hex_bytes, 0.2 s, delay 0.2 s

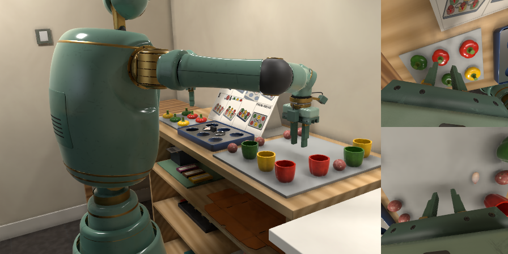R 336 383 1096, -1 100 0, 54 1 -84, 31. L -13 354 1674, -1 100 0, -7 0 -100, 31. Base. Camera 1244, -2 27 96, 100 6 0

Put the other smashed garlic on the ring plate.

82F955854800800800B8A800800800800800800B7C800800800
